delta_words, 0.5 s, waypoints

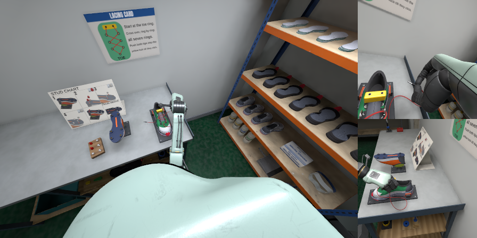R -51 660 608, -25 93 29, 21 -23 95, 0, tips 22 46 129, 25 64 131, 8 54 76, -14 52 68. Base. Camera 822, 0 81 59, 100 0 0

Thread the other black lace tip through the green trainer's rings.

R right 9 down 18 near 123 tipaway 7 ccw 20 tipright 6t504522486i505479485m500500500r500500500 B500500500
